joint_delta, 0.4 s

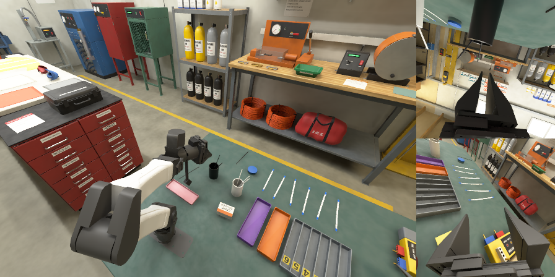R joints -54 18 126 67 20 22, 311 -364 114, 66 69 -30, 71 -43 56, 75. L joints -16 -36 156 -10 57 -8, 369 299 129, 91 -30 -29, 30 95 -6, 14. Camera -86 42 656, 67 38 -64, 49 -87 0

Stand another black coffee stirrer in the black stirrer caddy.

L464534327780510404510
